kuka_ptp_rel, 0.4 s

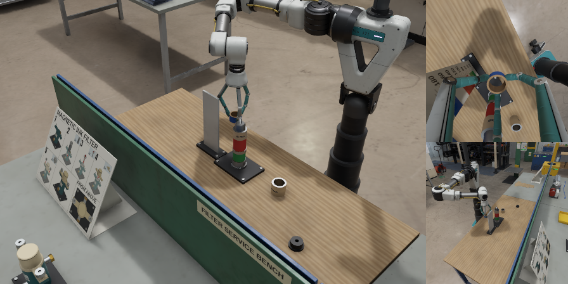R joints 81 95 -92 126 -96 80 103, 304 -381 981, 1 0 -100, -31 95 0, 41, tips 0 -26 198, 23 14 199, -24 15 199. Torso joints 448. Base. Camera 1524 459 1968, -63 -49 -60, -61 79 -1

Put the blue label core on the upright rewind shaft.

PTP_REL {A1 4.94, A2 -9.56, A3 7.54, A4 -3.10, A5 6.51, A6 10.75, A7 6.25}
GRIP(25.9)
SET_index({index_x 0.6, index_y 0.0, index_z 1.0})
SET_torso({t1 5.2})
